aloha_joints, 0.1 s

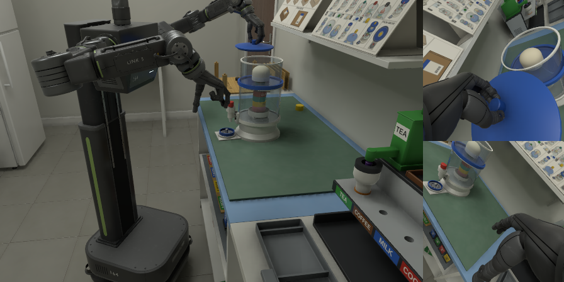R joints 97 71 -86 107 103 -63 -12, 501 -261 292, 0 0 -100, 67 74 0, 81, tips 13 -7 104, 20 86 105, 5 86 105, -9 34 55, -18 33 50. L joints -35 97 60 105 100 -75 5, 467 394 378, 0 0 -100, -95 30 0, 17, tips 13 -24 104, 20 -54 105, 5 -54 105, -9 -35 47, -18 -35 43. Torso joints 738. Base. Camera 814 -1079 603, -32 84 -43, 94 35 -1
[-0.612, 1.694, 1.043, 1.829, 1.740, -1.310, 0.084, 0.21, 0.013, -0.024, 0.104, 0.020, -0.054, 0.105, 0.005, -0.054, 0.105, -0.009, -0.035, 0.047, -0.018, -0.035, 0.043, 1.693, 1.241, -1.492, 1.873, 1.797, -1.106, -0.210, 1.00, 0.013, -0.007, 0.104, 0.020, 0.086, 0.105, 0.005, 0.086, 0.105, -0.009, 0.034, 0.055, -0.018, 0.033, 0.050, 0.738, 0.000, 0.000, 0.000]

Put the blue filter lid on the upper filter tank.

[-0.655, 1.906, 1.030, 1.767, 1.820, -1.200, 0.144, 0.03, 0.014, -0.039, 0.100, 0.019, -0.046, 0.102, 0.005, -0.047, 0.102, -0.009, -0.035, 0.047, -0.018, -0.035, 0.043, 1.693, 1.241, -1.492, 1.874, 1.798, -1.106, -0.211, 1.00, 0.013, -0.008, 0.105, 0.020, 0.085, 0.105, 0.005, 0.086, 0.105, -0.009, 0.034, 0.055, -0.017, 0.033, 0.049, 0.738, 0.000, 0.000, 0.000]
